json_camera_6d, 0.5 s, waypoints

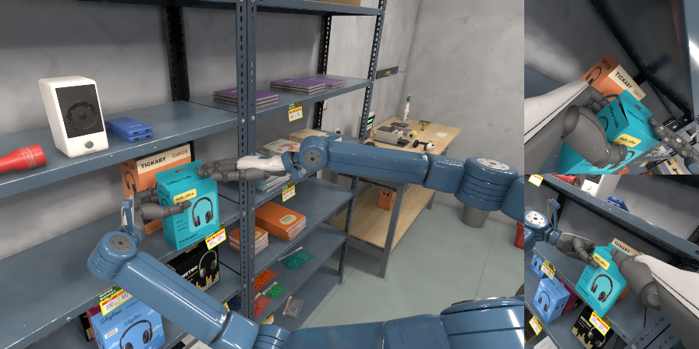R -79 83 966, -44 82 37, -86 -51 10, 41, tips 79 147 105, 37 202 141, 7 217 145, -25 206 137, -57 175 121. L -261 73 954, 66 -20 72, 74 30 -60, 69, tips 22 -18 177, 29 -108 178, 6 -108 178, -18 -108 172, -39 -108 155. Camera 1776, 1 -91 -42
{"right": {"position": [-0.079, 0.083, 0.966], "rotation": [-0.267, 0.274, -0.924, -0.856, -0.508, 0.096], "gripper": 0.041, "thumb": [0.079, 0.147, 0.105], "index": [0.037, 0.202, 0.141], "middle": [0.007, 0.217, 0.145], "ring": [-0.025, 0.206, 0.137], "little": [-0.057, 0.175, 0.121]}, "left": {"position": [-0.261, 0.073, 0.954], "rotation": [0.098, -0.931, -0.352, 0.741, 0.304, -0.598], "gripper": 0.069, "thumb": [0.022, -0.018, 0.177], "index": [0.029, -0.108, 0.178], "middle": [0.006, -0.108, 0.178], "ring": [-0.018, -0.108, 0.172], "little": [-0.039, -0.108, 0.155]}}

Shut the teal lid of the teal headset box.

{"right": {"position": [-0.080, 0.096, 0.973], "rotation": [-0.269, 0.274, -0.923, -0.856, -0.507, 0.099], "gripper": 0.041, "thumb": [0.079, 0.147, 0.105], "index": [0.038, 0.204, 0.137], "middle": [0.007, 0.218, 0.144], "ring": [-0.025, 0.206, 0.139], "little": [-0.057, 0.174, 0.121]}, "left": {"position": [-0.261, 0.073, 0.954], "rotation": [0.097, -0.932, -0.350, 0.741, 0.302, -0.600], "gripper": 0.054, "thumb": [0.021, -0.041, 0.174], "index": [0.030, -0.096, 0.177], "middle": [0.006, -0.102, 0.177], "ring": [-0.017, -0.106, 0.173], "little": [-0.039, -0.107, 0.155]}}
